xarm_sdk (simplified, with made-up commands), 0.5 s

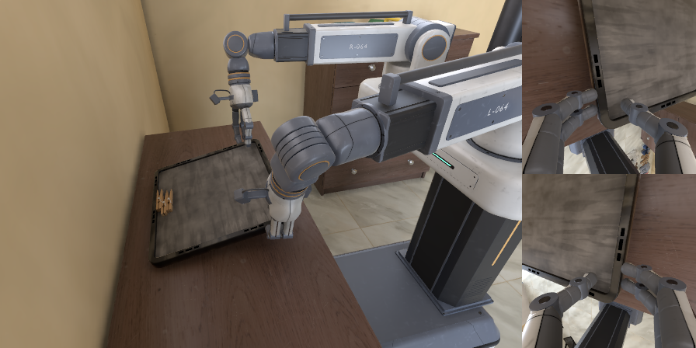R 533 -149 89, 3 41 -91, 12 -91 -40, 30, tips 0 -24 145, 12 23 147, -12 23 147. L 532 153 77, 3 -47 -88, -10 -88 46, 29, tips 0 24 146, 12 -22 146, -12 -23 146. Camera 645 587 492, -17 -80 -57, -97 22 -3
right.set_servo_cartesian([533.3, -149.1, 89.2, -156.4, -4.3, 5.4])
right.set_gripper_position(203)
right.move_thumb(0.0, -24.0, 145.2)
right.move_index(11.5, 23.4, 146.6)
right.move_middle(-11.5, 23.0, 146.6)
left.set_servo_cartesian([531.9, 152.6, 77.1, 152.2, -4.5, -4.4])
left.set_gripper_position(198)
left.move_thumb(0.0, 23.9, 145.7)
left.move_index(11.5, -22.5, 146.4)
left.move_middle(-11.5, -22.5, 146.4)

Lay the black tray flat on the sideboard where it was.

right.set_servo_cartesian([522.7, -146.8, 35.1, -154.4, -13.6, 5.3])
right.set_gripper_position(102)
right.move_thumb(0.0, -24.2, 145.2)
right.move_index(11.5, 5.5, 141.6)
right.move_middle(-11.5, 21.3, 145.7)
left.set_servo_cartesian([522.4, 146.3, 34.7, 155.1, -13.7, -5.4])
left.set_gripper_position(97)
left.move_thumb(0.0, 24.4, 146.0)
left.move_index(11.5, -6.8, 141.8)
left.move_middle(-11.5, -22.2, 146.2)
